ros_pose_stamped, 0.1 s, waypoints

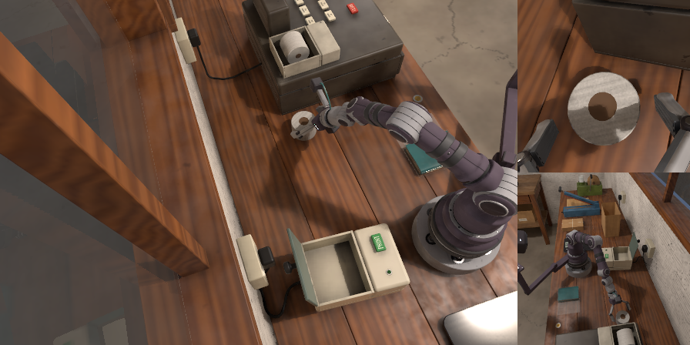R 413 -129 48, 62 -19 -76, -29 -96 1, 87. Camera 173 380 878, 31 -35 -89, -88 -46 -12
pose: {position: {x: 0.4133, y: -0.1290, z: 0.0481}, orientation: {x: 0.929, y: -0.137, z: 0.339, w: 0.053}}
gripper: {position: 0.0869}

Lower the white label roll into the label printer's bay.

pose: {position: {x: 0.4217, y: -0.1314, z: 0.0366}, orientation: {x: 0.929, y: -0.137, z: 0.341, w: 0.052}}
gripper: {position: 0.0857}
